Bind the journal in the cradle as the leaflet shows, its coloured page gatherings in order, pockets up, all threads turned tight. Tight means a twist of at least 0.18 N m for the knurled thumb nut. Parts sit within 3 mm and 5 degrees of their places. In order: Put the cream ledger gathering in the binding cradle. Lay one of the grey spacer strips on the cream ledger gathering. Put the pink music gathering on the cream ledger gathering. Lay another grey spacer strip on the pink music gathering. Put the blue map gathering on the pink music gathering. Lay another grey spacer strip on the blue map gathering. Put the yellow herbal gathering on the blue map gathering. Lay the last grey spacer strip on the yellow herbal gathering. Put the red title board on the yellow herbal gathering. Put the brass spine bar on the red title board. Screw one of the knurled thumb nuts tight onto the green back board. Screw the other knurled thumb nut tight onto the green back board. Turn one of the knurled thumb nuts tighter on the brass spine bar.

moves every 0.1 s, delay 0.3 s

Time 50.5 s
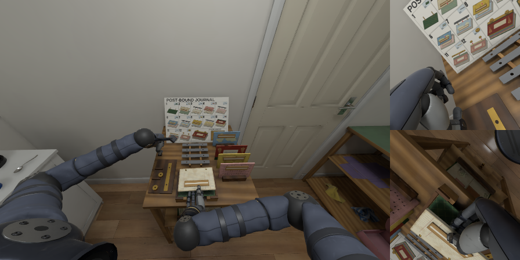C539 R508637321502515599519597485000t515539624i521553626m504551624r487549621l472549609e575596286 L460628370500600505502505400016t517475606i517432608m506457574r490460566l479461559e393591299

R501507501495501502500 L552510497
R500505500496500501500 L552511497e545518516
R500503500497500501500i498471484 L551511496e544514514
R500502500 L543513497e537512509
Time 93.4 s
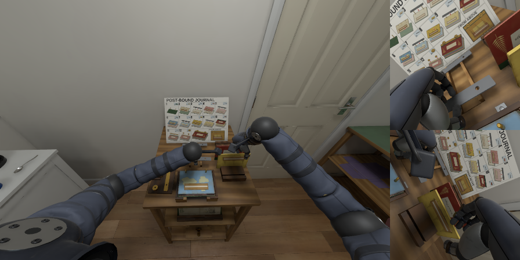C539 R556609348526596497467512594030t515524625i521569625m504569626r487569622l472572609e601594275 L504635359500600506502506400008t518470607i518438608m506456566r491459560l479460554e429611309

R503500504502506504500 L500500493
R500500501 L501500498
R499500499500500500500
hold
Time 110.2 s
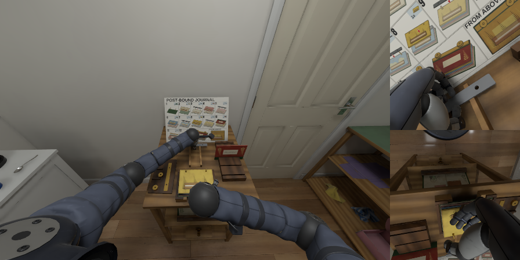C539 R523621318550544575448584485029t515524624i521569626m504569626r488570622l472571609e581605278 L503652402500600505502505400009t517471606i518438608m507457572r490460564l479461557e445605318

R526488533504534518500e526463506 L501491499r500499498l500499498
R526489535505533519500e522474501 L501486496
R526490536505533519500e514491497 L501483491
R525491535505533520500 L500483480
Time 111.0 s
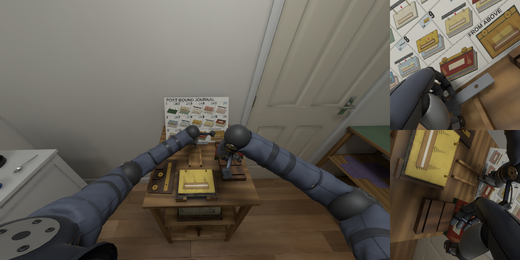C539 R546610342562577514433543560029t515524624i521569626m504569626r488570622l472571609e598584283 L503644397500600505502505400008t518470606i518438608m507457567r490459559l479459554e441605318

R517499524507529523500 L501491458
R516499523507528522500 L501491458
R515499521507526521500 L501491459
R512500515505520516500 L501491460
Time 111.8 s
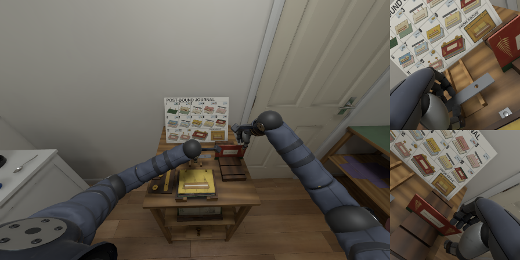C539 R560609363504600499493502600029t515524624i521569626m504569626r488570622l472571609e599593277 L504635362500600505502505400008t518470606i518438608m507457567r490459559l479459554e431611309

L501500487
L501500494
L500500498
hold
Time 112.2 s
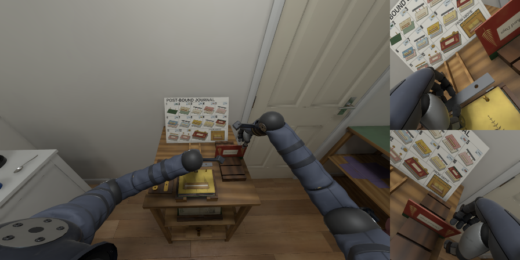C539 R560609364499600500498500600029t515524624i521569626m504569626r488570622l472571609e599594277 L504634349500600505502505400008t518470606i518438608m507457567r490459559l479459554e430614306

hold
L500501499501501500500
L500502498502501499500
L499503496503502499500
L499504496503502499500
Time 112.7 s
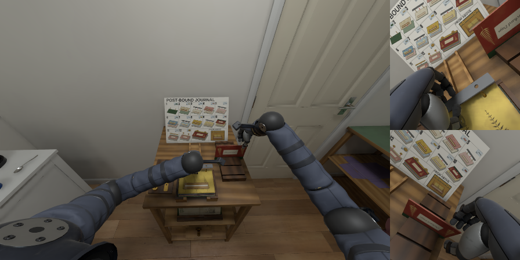C539 R560609364499600500498500600029t515524624i521569626m504569626r488570622l472571609e599594277 L504634347500600505502505400008t518470606i518438608m507457567r490459559l479459554e430614306

L500505497502502500500
L500505499502501500500
L500506500
L500506500
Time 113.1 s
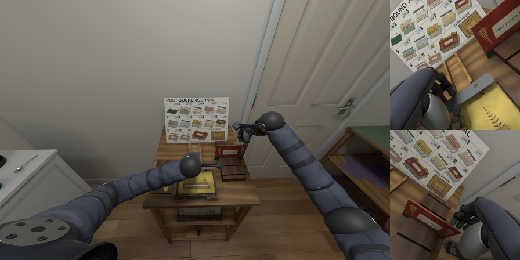C539 R560609364499600500498500600029t515524624i521569626m504569626r488570622l472571609e599594277 L504636346501600509499509400008t518470606i518438608m507457567r490459559l479459554e427615304

L500506500
L500507500
L500507500t499499499i501505497m500499499r500499499
L500506500
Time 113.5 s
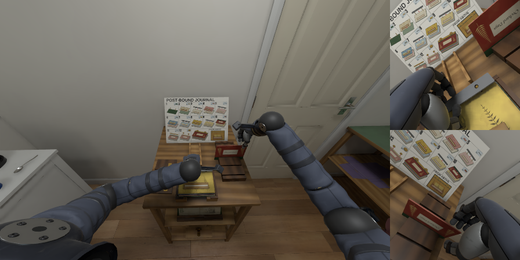C539 R560609364499600500498500600029t515524624i521569626m504569626r488570622l472571609e599594277 L504638346501599510498510401008t518470606i518438608m507457567r490459559l479459554e426615303

hold
hold
hold
Lt499499500i500503499
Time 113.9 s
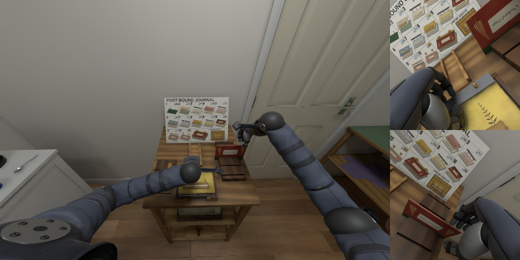C539 R560609364499600500498500600029t515524624i521569626m504569626r488570622l472571609e599594277 L504641346501599510498510401008t518470606i518438608m507456566r490459559l479459554e426616302

Lt500499500i500501500
Lt500502500i500498500
Lt500504501i500497500
Lt500505500i500496499
Lt499510501i499488500m500501504r500500502l500501502
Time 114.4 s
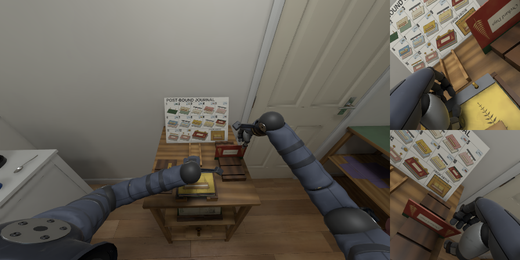C539 R560609364499600500498500600029t515524624i521569626m504569626r488570622l472571609e599594277 L504641346501599510498510401009t518470607i518438608m507456566r490459559l479459554e426616302

Lt498509499i499489499m500501505r500500504l500501504
Lm500500506
Lt498504499m500500504r500500503l501501504
Lt500501500i499499500l500500502
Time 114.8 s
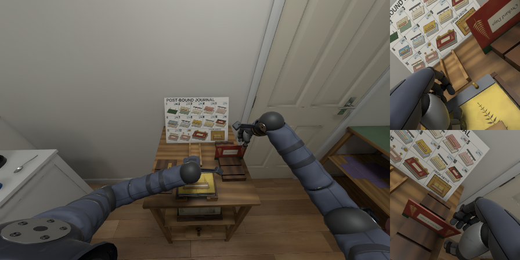C539 R560609364499600500498500600029t515524624i521569626m504569626r488570622l472571609e599594277 L504641346501599510498510401017t518476607i517432608m507456567r490459559l479460554e426616302

Lr500500502
Lm500500501l500500501
L500497500r500500502
L500493500r500501501
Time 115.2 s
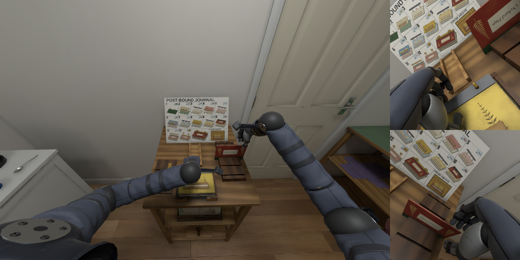C539 R560609364499600500498500600029t515524624i521569626m504569626r488570622l472571609e599594277 L504641346501599510498510401028t516483607i516424607m506457573r490459564l479461559e426616302

L499486500500501500500r500501501
L497479501500503500500
R498500501500499500500 L491477505499509501500
R496501503 L484478510499518501500
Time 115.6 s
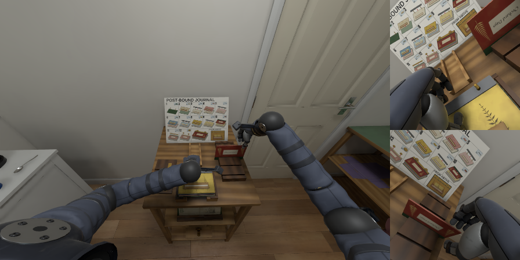C539 R560609364499600500498500600029t515524624i521569626m504569626r488570622l472571609e599594277 L504639346501599510498510401028t516483607i516424607m506457574r490459565l478461560e426616302

R492503507501497500500 L476484512499526501500e453469502
R486505513503494499500 L470491510499531502500e443461495
R482507517503493499500 L466499506498533502500
R482509518503493500500 L465505501498534501500
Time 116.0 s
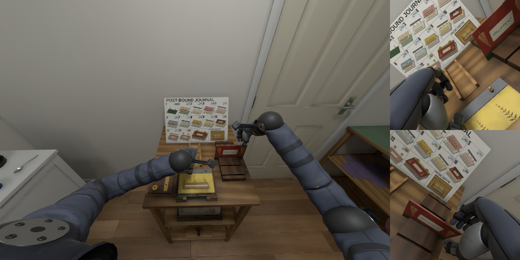C539 R559609365499600500496500600029t515524624i521569626m504569626r488570622l472571609e598594277 L499630349502600509478509403028t516483607i516424607m506457574r490460566l479461560e419610305

R486513514503494500500 L464509498498535501500
R492516508502496500500 L463511497498535501500
R497515503 L464511497498533501500
R500510501 L465512497498531501500
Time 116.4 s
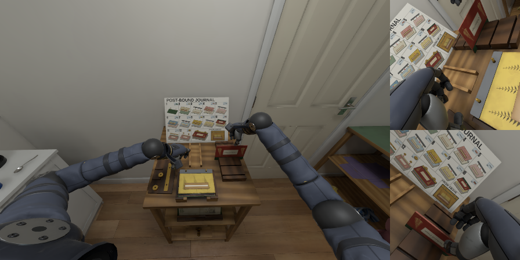C539 R552613373500600505486496599029t515524624i521569626m504569626r488570622l472571609e593594280 L485630351502600505434505425028t516483607i516424607m506457574r490460566l479461560e396592301

R500506500 L466512498499530501500
L468512498499530501500
L474514497499526501500
R501500500 L483518497499518500500
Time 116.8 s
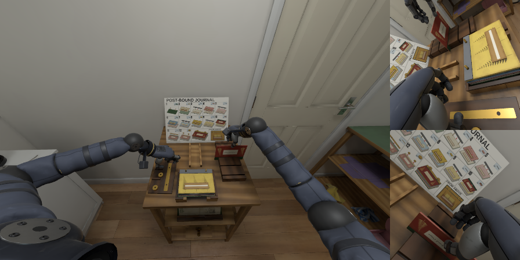C539 R551618374500600506483494598029t515524624i521569626m504569626r488570622l472571609e591596280 L469635350501600502406502466028t516483607i516424607m506457574r490460566l479461560e383577295

L491521499499510500500
L497522500
L500521499500501501500
L500515499
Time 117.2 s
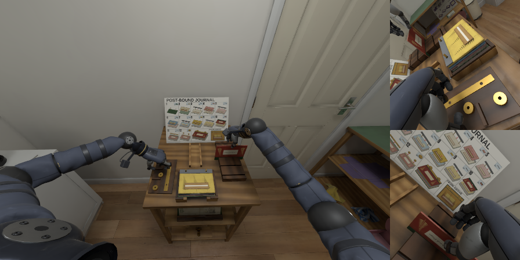C539 R551619374500600506483494598029t515524624i521569626m504569626r488570622l472571609e591596280 L459642349501600500400501498028t516483607i516424607m506457574r490460566l479461560e383577293

L500508500
hold
hold
hold
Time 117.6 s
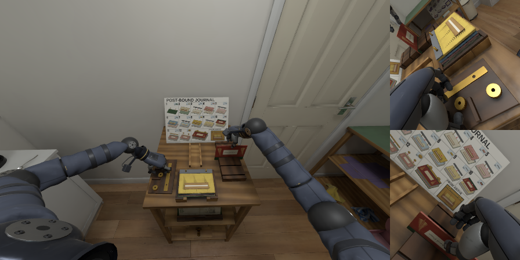C539 R551619374500600506483494598029t515524624i521569626m504569626r488570622l472571609e591596280 L458650349501600500400501500028t516483607i516424607m506457574r490460566l479461560e385581294

R500502500t500506500i500494500m500494500r500495500l500495500 L500503500t501493500i501507500
R500504500 L500506500i500502500
R500508500500500501500i500494500m500494500r500495500l501495500 L500510499t500490498i501509498m500500498r500500498l500500498
R501511500t500505500i500494500m500494500r500495500l501495500 L499512500t501496499i501505500m499500500r499500500l501500500
R501512500t500504500i500494500m500494500r500495500l500495500 L500510500t500497500m500500501r500500501
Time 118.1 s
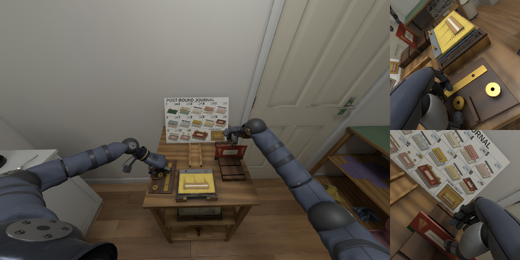C539 R551620374500600506484494598024t515527625i521566626m504566626r488568622l472569609e591597280 L458651349501600500400501500023t516480607i517427608m506457574r490460566l479461560e385581294

R500511500t500504500i500494500m500494500r500495500l500495500 L501505500t500502501i500503501m500500501l500500501
R500507500t500505500i500493500m500494500r500495500l500495500 L500502500t500500501
R500504500t500505500i500494500m500494500r500495500l500495500 Lt501499500i500501500
Rt500505500i500494499m500494499r500495500l500495500 Lt501494498i501507498m500500498r500500498l500500499
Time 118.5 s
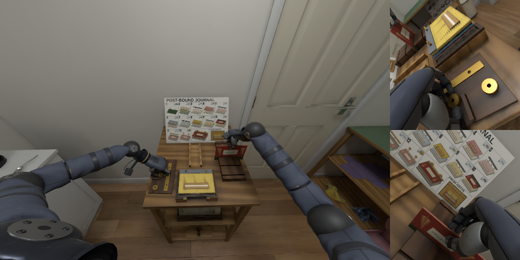C539 R551624374499600506484494598011t515533625i521558626m504559626r488561622l472562609e591598279 L458655349501600500400501500014t517473606i518433607m506457574r490460566l479461559e386584294

Ri500497499r500495500l500495500 Lt501488495i502512495m500500497r500500497l501500497
Rt501515494i500490496m501496497r500491500l500492500 L500497500m500500497
Rt504529486i499483493m501494496 L500492500t500492497i501508497m500500497r500500497l501499497
Rt506539477i498477488m501490494 L500488502t501495499i501506498m500500497r500500497l501499497
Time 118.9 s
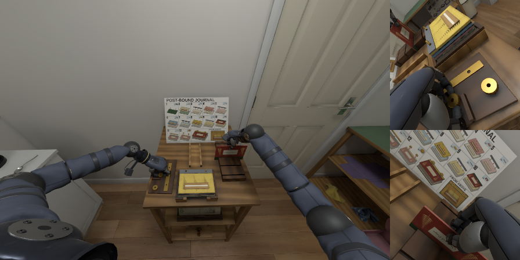C539 R551626374499600506484494598000t515537625i521553626m504552625r488555622l472556609e591599278 L458656349501600500400501500011t518472606i518436607m506457573r490460565l478461559e386584294

R500499499r501494497 L500486505t501497499i501504499m500500497
R500495499i496475487m501489494r501493496 L500489512t501498499i501503499m500500497r500500497l500500498
R501490500499499500500t504536479i497475487 L500494519t499499499i500503499m500500497l500500498
R500483501499497500500 L501497523t499500500i500503499m500499498r499499499l499499499
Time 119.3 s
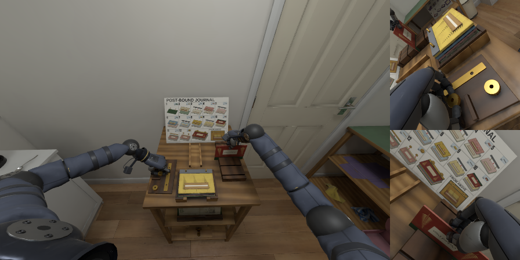C539 R551626374499600506484494598000t516540624i522553626m504551624r487549623l472549609e590599278 L458652349500600500400500500010t518471606i518436608m506457569r491460561l479460555e385583294

R500478500498493500500 L500499525t499501500i500503499m500500501l500499501
R500474500495485499500 L500501524500500501500m500500503r499499502l500500502
R500474499492477498500 L500502520i500502499l501501502
R495478495490471497500 L500505513m500500503r500500503l500501502
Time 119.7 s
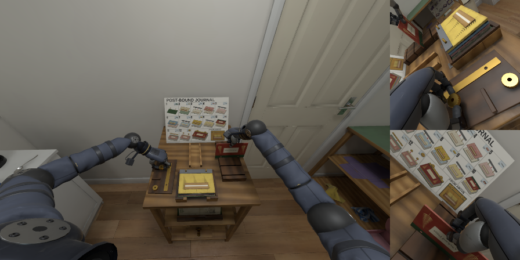C539 R551621374499600505480495598000t516540624i521553626m506550624r487547621l472549609e591597279 L458649358501600500400501500011t517472607i517435608m506456566r490459559l479460553e389585297

R491485490489469496500 L500508507i500501499l500501502
R485492483488468494500 L500510502m500500502r500500502
R481499477488468492500 L500510500t500500499m500500502l501500502
R480504476489468491500 L499507499r500500501
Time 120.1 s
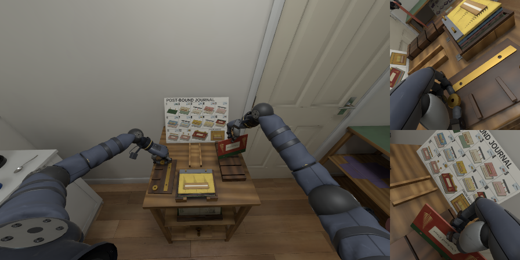C539 R549611372503600492446508584000t517540624i521553626m506550624r487547621l472549609e590587286 L458651366500600500400500500012t517473607i518436608m506456570r490459562l478460556e394589302

R480506478490468490500 L499504499
R481507479491468489500e479483511 L500502500m500500501r500500501
R482508480493468488500e483479511
R483508480495468487500e486480508
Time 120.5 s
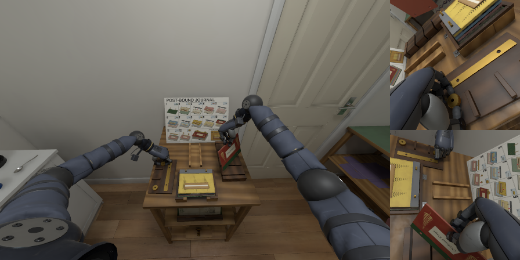C539 R542611362522596481416529546000t517540624i521553626m506550624r487547621l472549609e583578292 L458655366500600500400500500012t517473606i518435608m506457572r490459564l479461558e396591303

R482508479496468486500e486479507 Lt500499500i500502500r500500499
R482508478498469486500e489479506 Lm500500499l500500499
R482509478500469486500e491482504
R483510477501469486500e491488503
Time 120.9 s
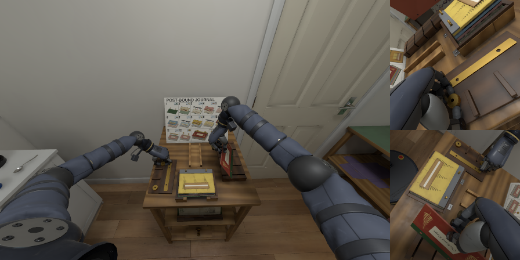C539 R535614354548587490413548498000t517540624i521553626m506550624r487547621l472549609e575570296 L458655366500600500400500500012t517473606i518435608m506457572r490459564l479460558e396591302

R483509477503469486500
R484509476505468487500
R484508476506468487500t503536479i497474486m499490495
R484507476508469488500e497503500 Lm500500501r500500501l500500501
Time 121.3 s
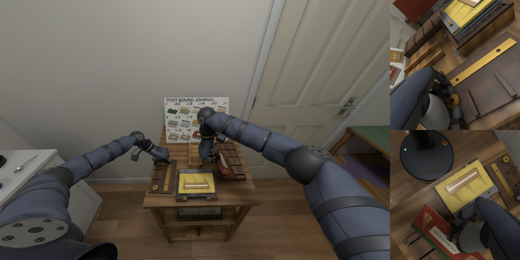C539 R528618345565574518436566461000t517540624i521553626m506550624r487547621l472549609e570563298 L458655366500600500400500500012t517473607i517436608m506457571r490459563l479460557e396591303

R484506476509469490500e499510499
R486507476510469491500m500492496e503519497
R487507477511469492500e505526495
R487508478512471494500e506530493
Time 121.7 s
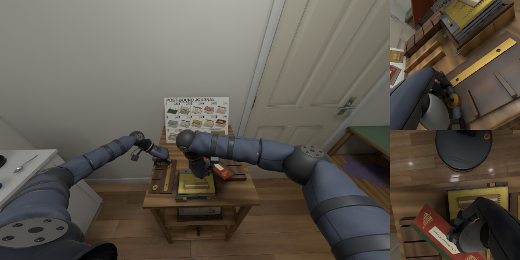C539 R521620336559557557474580446000t516540624i522553626m504550624r487547621l472549609e568563299 L458655366500600500400500500012t517473607i517436608m506457572r490459564l478461558e396591303

R487510479512472495500e507532491
R488511481512474496500e510532489 Lt500500499
R490511483511476498500e512533486
R493508487508482499500e511525488 Li500501499m500500501
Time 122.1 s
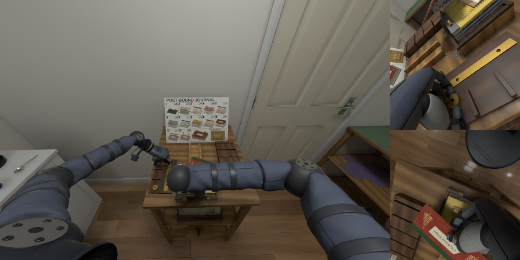C539 R513623327530539587507590457000t516540624i522553626m503550624r487547621l472549609e570573297 L458655366500600500400500500012t517473607i517436608m506457572r490459564l478461558e396591303

R495505492505488499500e506511494
R497503497503494499500
R499501499
Lt500499500i500502499m500500499
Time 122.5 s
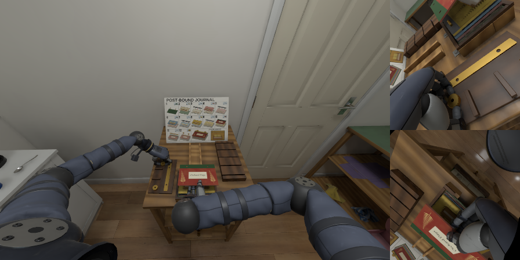C539 R508627321502525597521595475000t516540624i522553626m503550624r487547621l472549609e575586291 L458655366500600500400500500012t517473606i518436608m506457573r490459564l478461558e396591303

Rt502536479i497473486 Lr500500499l501500499
Lm500500498
Lr500500498
R500501500 Li500501500r500500499
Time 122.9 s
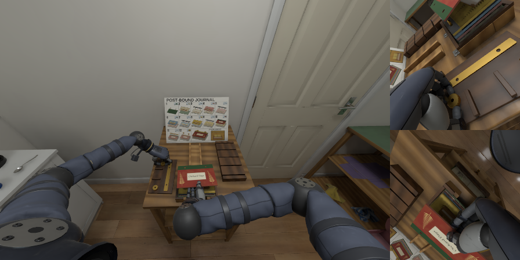C539 R508627321499524597522595477000t516540624i522553626m503550624r487547621l472549609e575587291 L458655366500600500400500500012t517473606i518436608m506457573r490459564l478461558e396591302

R499502500501502500500e497508497 Li500501500m500500501r500500501l500500501
R498504500501503500500e495513495 Lt500502500i500498500
R498506500501503499500e494514494 Lt500503500i500497500
R499508500501503499500e495514494 Lt499505500i499496499
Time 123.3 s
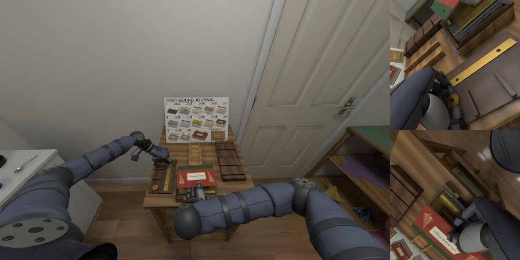C539 R508628321499523597522595477000t516540624i521553626m503550624r487547621l472549609e575587291 L458655366500600500400500500012t517473606i518435608m506457571r490459563l479461557e396591303

R500509500501502500500e498513494 Lt499504500i499494500m500500501
R500508500e500512493 L500498499r500500501l500500501
R501506500e501511493 L500494500t500501500m500500502
R501505499e501510494 L500489500
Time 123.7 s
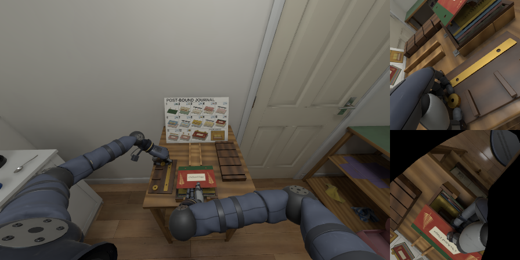C539 R507631321504522597522595477000t516540624i521553626m503550624r487547621l472549609e573593289 L458655366500600500400500500017t517477606i517432607m506457572r490459564l479461558e396591303

R500504499e500509494 L500485500r500500501
R500502500t502536479i497472485e500506495 L500485499
R500501500 L501489499
L501494500
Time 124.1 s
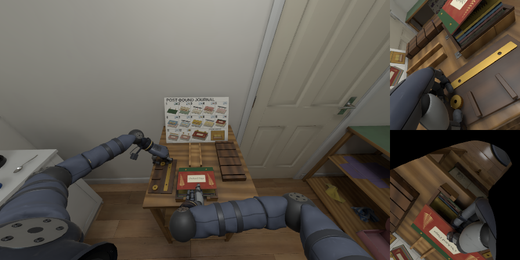C539 R507633321504522597522595478000t516540624i521553626m503550624r487547621l472549609e573598286 L458652366500600500400500500021t517478606i517428608m506457574r490459565l478461559e395590303

L500497501
hold
hold
hold
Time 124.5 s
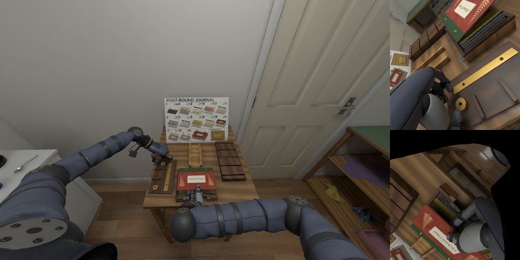C539 R507634321504522597522595478000t516540624i521553626m503550624r487547621l472549609e573600284 L458648366500600500400500500021t517478606i517428608m506457574r490459566l478461559e394588303

R500500500499501500500 L504497493
R500500500498501501500 L508494484
R500499500497500501500 L513490473
L518487464
R501500500499500500500 L518490464
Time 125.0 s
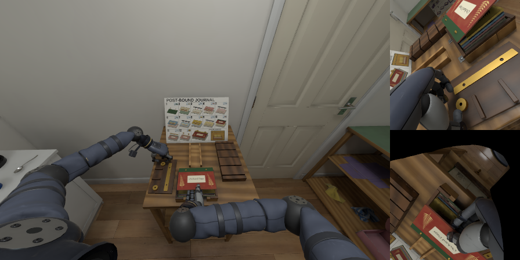C539 R507634321505523597522595477000t516540624i521553626m503550624r487547621l472549609e573600284 L459647365500600500400500500021t517478606i517428608m506457574r490459566l478461559e394587302

R501500499t501536479i497472484 L514498471
L508509483
L504516493500501499500e501502500
L501515498
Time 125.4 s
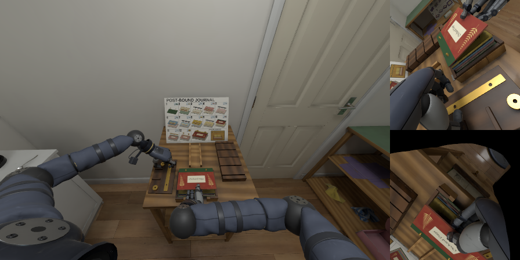C539 R507634321504526597521594474000t516540624i521553626m503550624r487547621l472549609e573600285 L465643351500600500400500500021t517478606i517428608m506457574r490459566l478461559e388583298

L500509500500500500500
L501505499
hold
R500500500 L500500500
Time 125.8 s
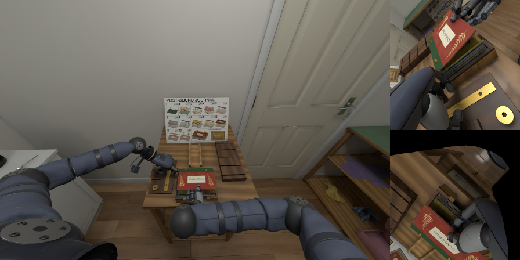C539 R507634321505526597521594474000t515540624i521552626m503550624r487547621l472549609e574600284 L468648347500600500400500500021t517478606i517428608m506457574r490459566l478461559e388584296

hold
Rt500528486i498478489m502494497r501497499 Lt500496500i500504500
Rt499510496i499492497m501498499r500499500 L500501500t500497499i500503499
R500499499t500499500i500501500m500501500r500501500l500501500 L500503500t501490497i502510496m500500498r500500498l501500498
R500498499t500498500i500502500m499502500r500502500l500503500 L500505500t500498500i500502500m500499500r500501500l501500500
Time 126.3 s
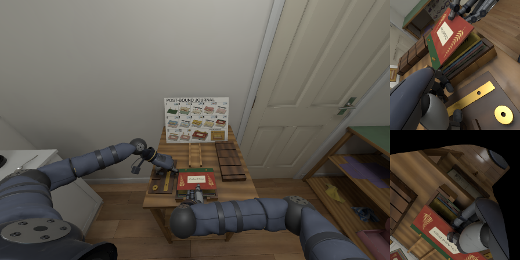C539 R507634321505526597521594474000t515540624i521552626m503550624r487547621l472549609e573600284 L468649347500600500400500500021t517478606i517428608m506457574r490459566l478461559e388584297

R500497499t500498500i500503500m499503500r500504500l500504500 L500507500t500493499i501508498m500500498r500500499l500500499
R500497497500501501500t500497500i500504500m499504500r500504500l500505500 L500509500t500503502i499498502m500500501r500500501l500500501
R500497495500501503500t500494500i500509499m500508500r500509499l500509500 L500509500t500499500i500503500m499500500
R500498493500501506500t500497500i500505499 L500508500500501500500t500503501i499496502m500500502
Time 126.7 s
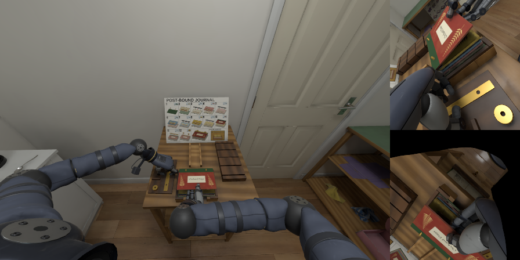C539 R507634321505526597521594474001t515537624i521554626m503551625r487548621l472550609e573600284 L468651347500600500400500500010t517471605i518435605m506457573r490460565l479461558e388585297

R501499491499501509500r500508500l500507500 L500507499m500500501
R502499488499502511500m501502500l500505500 L500505499
R501500486499502512500i500499500 L501504499
R501500489500502510500 Li500499500
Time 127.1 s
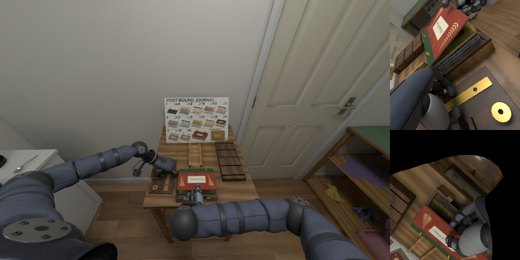C539 R507633319504526596516595474013t515533624i521561625m503559625r487556621l472559609e575600284 L468654347500600500400500501010t517471606i518436607m506457574r490460566l479461559e389587297

R501500493500501507500
hold
R501500499500500501500 Li500498500
R501500500
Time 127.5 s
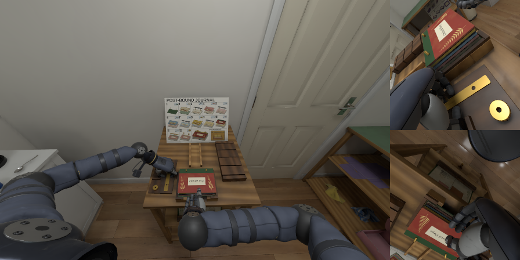C539 R507633314503528596499596472013t515533624i521561625m504561625r487561621l472564609e580604280 L467655347501600500400501501013t517473606i517434608m506457574r490460566l479461559e389587297

hold
hold
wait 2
R502500501
hold
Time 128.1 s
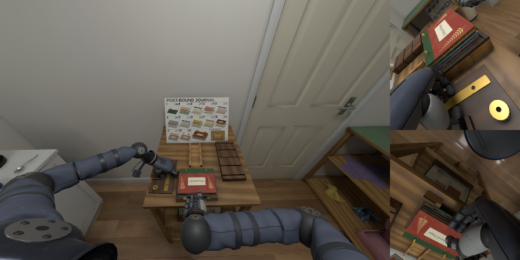C539 R507633313502528596496596472013t515533624i521561625m504561625r487561621l472564609e581604279 L467655347502600500400502501013t517473606i517433608m506457574r490460566l479461559e389587296

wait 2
R504497501499505503500t500504500i500496500m500496500r500496500l500495500 Lt501495500i501504500
R508493502498511506500
R514489504497520510500i500495500m500496500r501496500l500495500 Li500505500
R520486505496527514500t500503500i500495500m500496500r501496500l501494500 Lt500498500i500505500
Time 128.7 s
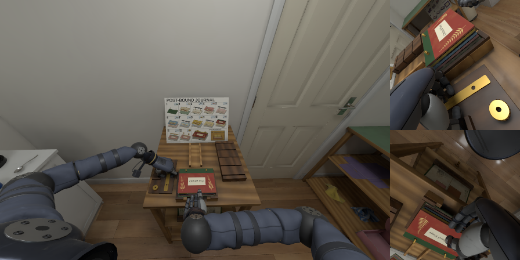C539 R508633313502528596496596472013t515533624i521561625m504561625r487561621l472564609e581604279 L467655347502600500400502501013t517473606i517433608m506457574r490460566l479461559e389587296

R528486505497531515500t499503500i500495500m500496500r500496500l501495500 Li501505500
R535488505498532515500i500495500m500496501r500496500l500495500e512506490 Lt500502500i500501500
R538489504498532516500t500503501m500496501r500496500e521494497 Lt500500499i500501499m500500499r500500499
R539490504499532516500t500504500m500497500l500499500e527484501 Lt500498498i500502498m500500497r500500497l500500497
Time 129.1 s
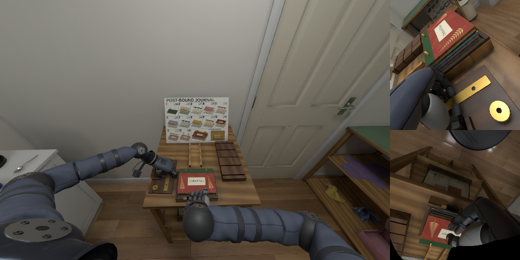C539 R514628314524534591474592472004t516537624i521556625m504556625r488556621l472558609e581607276 L467656347501600500400501501006t518468606i518438608m506457574r490460566l479461559e389587296

R538491505500533515500t500502500e530480501 L500500500
R535491506501533516500t501505498i500496499m500498499e530478500 L501498500t500496499i500504499m500500497r500500497l501500497
R531492507502532517500t501507497i500495498m500498499e530478498 L501493500m500500497r500500497l501499498
R527494507503531517500e529478496 L501486500i501504499m500500497l501499498
